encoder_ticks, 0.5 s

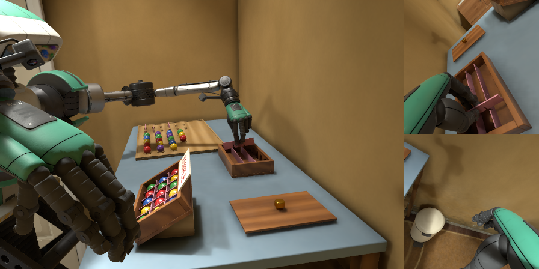R joints 114 82 -75 108 -97 81 -154, 519 -377 216, 0 0 -100, 100 0 0, 96, tips 15 -12 123, 21 106 124, 4 106 125, -13 107 122, -28 104 102. L joints 94 60 -75 58 121 -75 -74, 622 388 66, 12 -5 -99, -39 91 -10, 0, tips 15 -40 124, 24 -52 125, 6 -53 125, -10 -41 57, -22 -42 51. Torso joints 171. Base. Camera 700 -593 377, -20 94 -28, 98 19 -5
3349,2980,1190,3273,949,2970,294,96,15,-12,123,21,106,124,4,106,125,-13,107,122,-28,104,102,3113,2727,1200,2713,3424,1196,1202,0,15,-40,124,24,-52,125,6,-53,125,-10,-41,57,-22,-42,51,171,0,0,2048

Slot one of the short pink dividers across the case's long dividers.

3348,2980,1190,3273,949,2970,294,96,15,-12,123,21,106,124,4,106,125,-13,107,122,-28,104,102,3125,2724,1168,2704,3448,1202,1193,0,16,-48,121,22,-48,124,6,-50,123,-10,-41,57,-22,-41,51,171,0,0,2048
